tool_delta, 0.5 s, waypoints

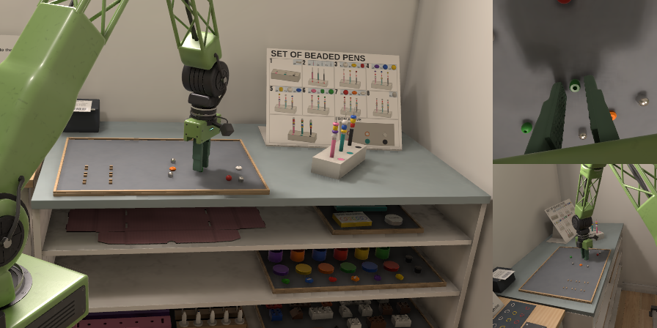R -75 565 1442, 0 100 0, -41 0 -91, 24. Base. Camera 579, 3 35 94, 100 -8 0

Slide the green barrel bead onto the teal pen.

R500500507 B500500500
